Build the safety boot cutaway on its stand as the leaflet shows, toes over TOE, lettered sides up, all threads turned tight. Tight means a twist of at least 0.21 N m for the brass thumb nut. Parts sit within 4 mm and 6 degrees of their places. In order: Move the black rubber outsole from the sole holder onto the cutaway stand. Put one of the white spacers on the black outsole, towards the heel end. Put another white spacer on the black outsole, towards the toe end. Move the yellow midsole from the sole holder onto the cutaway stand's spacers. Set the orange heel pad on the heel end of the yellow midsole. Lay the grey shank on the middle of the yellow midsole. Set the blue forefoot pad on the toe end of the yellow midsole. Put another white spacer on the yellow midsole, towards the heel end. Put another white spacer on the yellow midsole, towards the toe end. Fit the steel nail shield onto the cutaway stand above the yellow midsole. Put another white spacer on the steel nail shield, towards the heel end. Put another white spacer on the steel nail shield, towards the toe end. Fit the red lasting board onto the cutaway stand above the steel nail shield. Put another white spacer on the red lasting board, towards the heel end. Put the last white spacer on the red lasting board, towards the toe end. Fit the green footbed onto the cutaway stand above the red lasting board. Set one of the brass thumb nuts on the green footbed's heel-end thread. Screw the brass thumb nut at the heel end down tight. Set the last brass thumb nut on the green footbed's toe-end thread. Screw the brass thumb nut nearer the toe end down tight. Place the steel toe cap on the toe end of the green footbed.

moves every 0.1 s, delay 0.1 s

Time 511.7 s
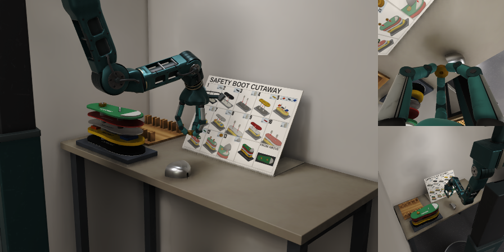C516 R505617654493600497465495407023t500481652i517510652m483510652e448564603

R454479537502472501500
R452478535502471501500
R450477532502471501500
R449476530502470500500
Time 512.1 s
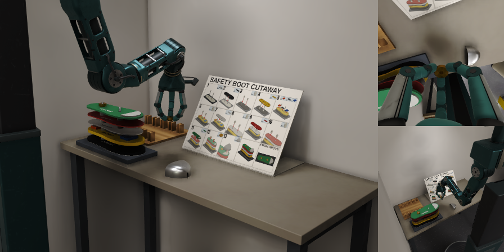C516 R486608669495600496504496400023t500481652i517510652m483510652e445564608

R448476527502470500500
R447476525502469499500
R446477522502469499500
R447478519503469499500
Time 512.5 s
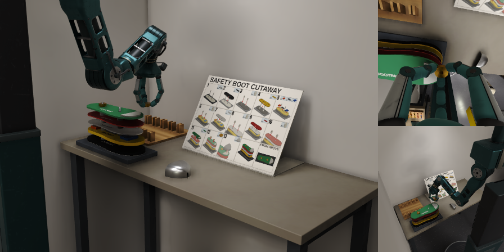C516 R465599680498600496546498411023t500481652i517510652m483510652e442563614

R453484515503473500500
R462492511502478500500
R476501507501485500500i481490490m521487488
R487507504501492500500
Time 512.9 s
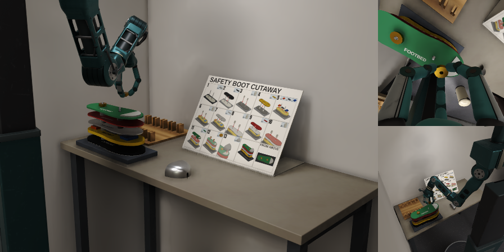C516 R445592687501600499576499435023t500481652i517510652m483510652e438562619

R495507501i481491490m521487488
R499504500500499501500
R500501500i481491490m520487488
Ri481491490m520487488
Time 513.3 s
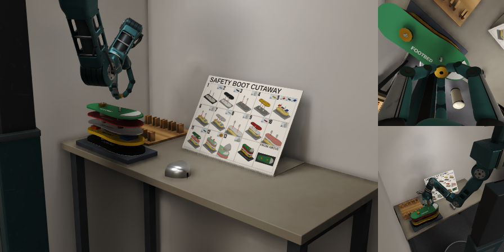C516 R442594688501600500581500441023t500481652i517510652m483510652e437562619

Ri481491490m520487488
Ri481491490m521487488
Ri481491490m521487488
Rt500514494i481491490m521487488
Ri481491490m520487488
Ri481491490m520487488
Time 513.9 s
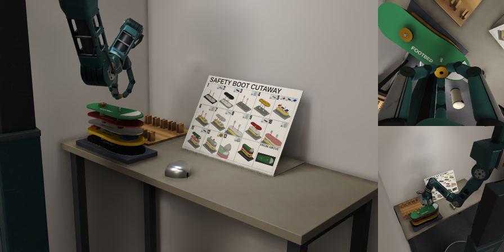C516 R442594688500600500581500441023t500481652i517510652m483510652e437562620

R500501500i481491490m520487487
R500507502i481491490m520487487
R500515503i481491490m520487487
R500519503i481491490m520487488
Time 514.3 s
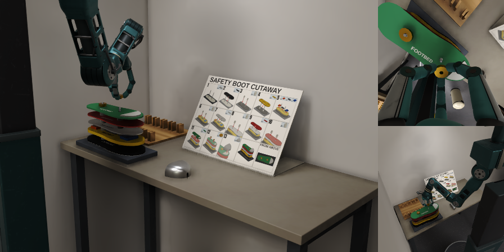C516 R442595688500600500581500441023t500481652i517510652m483510652e437562620

R500519502i481491490m520487488
R500515501i481491490m520487488
R500512500i481491490m520487488
R500509500t499515493i481491490m520487488
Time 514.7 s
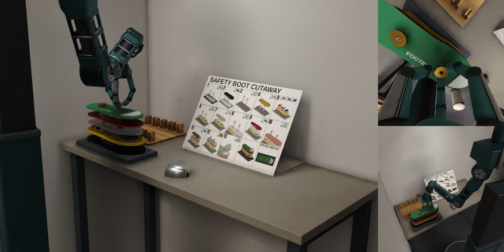C516 R442602689500600500581500441023t500481652i517510652m483510652e437562618

R500508500i481491490m520487488
R500505500i481491490m520487488
Ri481491490m520487488
Ri481491490m520487488
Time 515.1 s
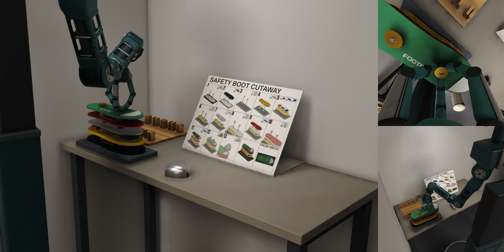C516 R442606689500600500581500441023t500481652i517510652m483510652e436562618

Ri481491490m520487488
R500502500500501500500i481491490m520487488
R500502500500506500500i481491490m520487488
R500502500500513500500i481491490m520487488
R500502500500521500500i481491490m520487488
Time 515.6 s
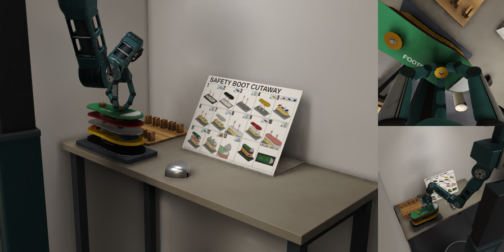C516 R442606689500600500578500437023t500481652i517510652m483510652e436563617

R500502500500528500500i481491490m520487488
R500502500500533500500i481491490m520487488
R500502500500536500500i481491490m520487488
R500502500500535500500i481491490m520487488
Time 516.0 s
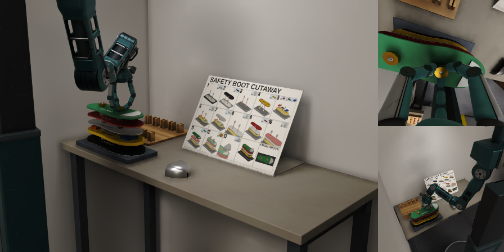C516 R442606689500600500547500412023t500481652i517510652m483510652e434564613

R500502500500531500500i481491490m520487488
R500502500500524500500i481491490m520487488
R500502500500517500500t499515493i481491490m520487488
R500502500500509499500t499515493i481492490m520487488
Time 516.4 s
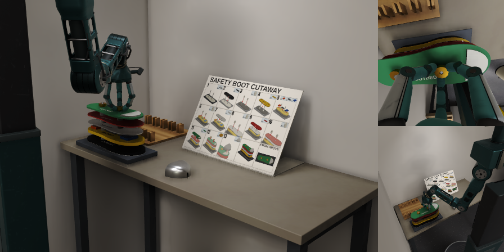C516 R442606689500600500510500401023t500481652i517510652m483510652e431565609

Rt499514493i481492490m520487488
Rt499514493i481492490m520487488
Rt499514493i481492490m520487488
Rt499511495i485494493m515490492
Rt500504499i495498498m505496498
R500501500499498500500t500499500i501500500m499500500
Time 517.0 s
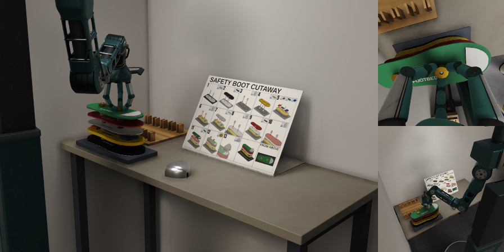C516 R442606689501600501505501400023t500481652i518510652m483510652e431565609

R500499500499486500500t500499500
R500495500499472500500t500498500i501501500m499501500
R500491500500459501500t500498500i502501500m498501500
R500488500500455501500t500498500i503502500m498501500
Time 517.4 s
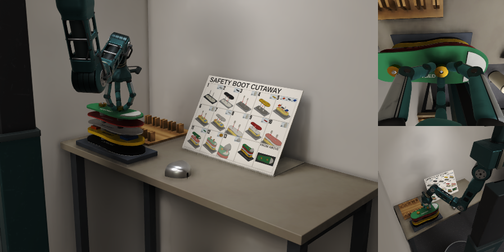C516 R442605689501600500531499405028t500478652i520511652m481511652e432565610

R500491500500469500500i502501500
R500496500500487500500t500498500m498501500
Rt500498500
Rt500498500
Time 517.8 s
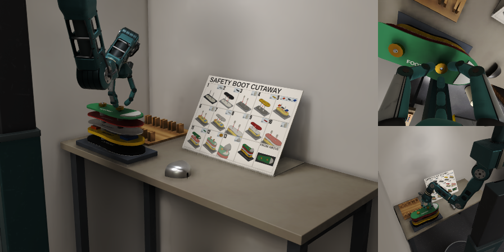C516 R442602689500600500563500422032t500476652i522512652m479512652e435564615

R500500500500498500500t500503500i498499500m503499500
R501499500500488500500t500505500i494496500m504498500
R501498499500477500500t500505500i497498500m504498500
R501499500500471500500t500505500i496498500m504497500
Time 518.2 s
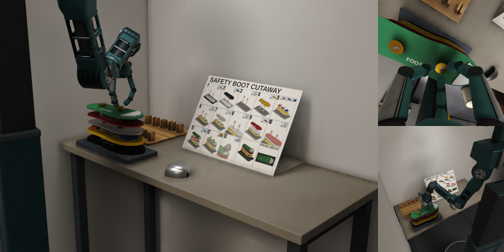C516 R442602689500600500571500429027t500479653i519511652m481511652e435563616

R500499501500470500500t500505500i496498500m504497500
R500500500499470500500m504498500
R500501500500471500500t500503499i497498499m504498499
R500505500500481500500t500508496i491495495m510494495
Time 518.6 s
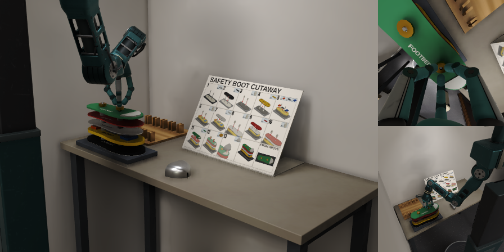C516 R442601689501600500592500460018t500484653i515509652m485509653e438561622

R500509500500497500500t500499500i499500500m501500500
R500508500499523500500t500498501
R501505499500546500500t500494503
R500505499500559500500i504502503m495503503
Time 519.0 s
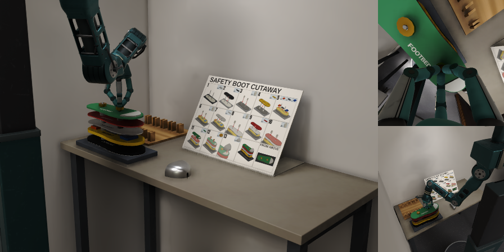C516 R442603689501600500594500465006t500489650i510506650m490506650e438560622

R500505499500562500500t500493504i504503503m494503503
R500506499500562500500t500492504i505503503m493504504
R499505500500554500500t500492504m493504504
R499501500500515500500t500491504i506504504m492504504
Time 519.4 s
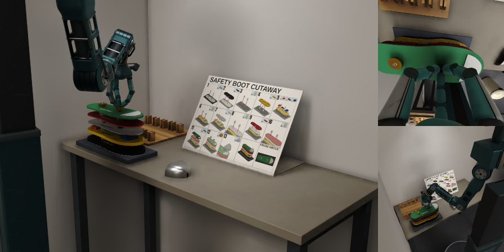C516 R442603689501600500528500404008t500488651i511506651m489506651e433564612

R499496500499471500500t500491504
R501496500499446500500t500498501i505503503m493504503
R501498501500440501500t500503498i503502501m499501500
R501499500500439501500t500504498i499499499m503498499
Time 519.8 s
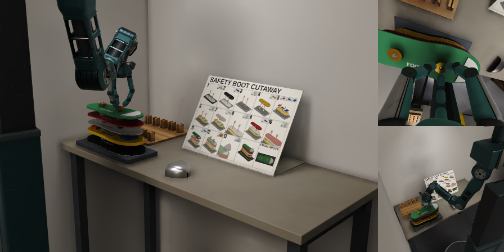C516 R442602689501600499554499416023t500480655i516509654m483510654e434564614

R500500500501443501500i497498498m504498498
R499504501501463501500
R500509501500489500500t500501500
R501508500499521500500
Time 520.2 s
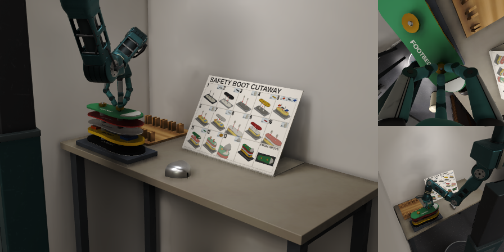C516 R442603689500600501597500475017t500483653i514508653m486508653e439560623

R501506499499546500500
R500506499500559500500
R500506499500562500500
R500506499500562500500m502499500
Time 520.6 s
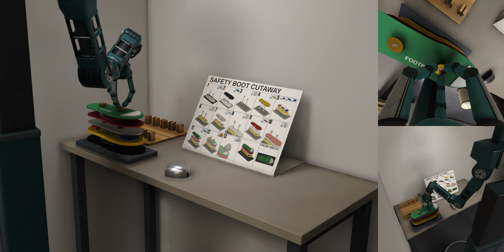C516 R442603689501600500565499424016t500484653i514508652m485508652e436563617

R500505499501554500500
R499500499501515500500
R499496499500472500500i499499500
R500495500500446500500
